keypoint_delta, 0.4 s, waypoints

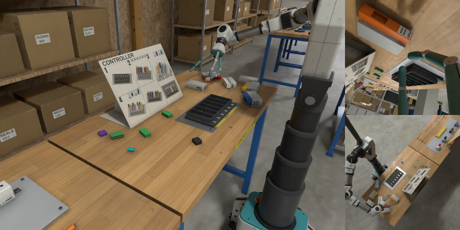R 220 458 1335, -34 73 -60, 85 -4 -53, 94, tips 0 -124 186, 15 9 200, -15 9 199. Base. Camera 1398, 1 48 88, 100 -2 0

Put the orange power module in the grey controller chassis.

R486556481503501499495501503i500500500m500500500 B500500500
